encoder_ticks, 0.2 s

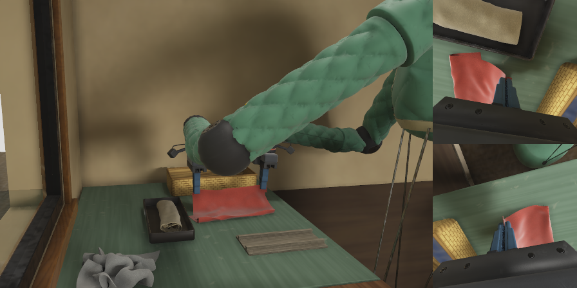R joints 23 34 -50 118 38 -99 19, 578 -107 66, 6 5 -100, -62 79 0, 3. L joints 51 26 -72 91 55 -89 -83, 761 41 66, 0 0 -100, 62 -79 0, 2. Torso joints 824. Base. Camera 141 1219 467, 41 -89 -18, -91 -42 1
2305,2431,1481,3385,2479,924,2264,3,2630,2349,1232,3079,2678,1036,1104,2,824,0,0,2048

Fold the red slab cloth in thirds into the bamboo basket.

2303,2428,1487,3441,2468,917,2290,4,2638,2379,1246,3133,2698,1005,1118,4,824,0,0,2048
